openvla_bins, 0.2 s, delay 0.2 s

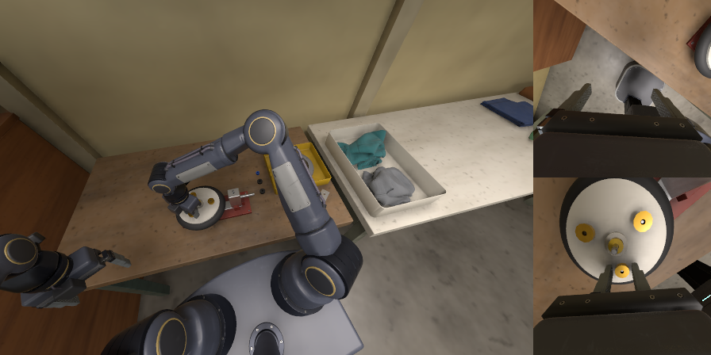R -283 134 672, 0 59 80, 91 33 -24, 34. L -419 261 449, 0 59 81, 73 -55 41, 110. Base. Camera 1508, 0 -59 -80

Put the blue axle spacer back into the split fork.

140 107 120 128 128 128 78 128 128 128 128 128 128 255 128 128 128
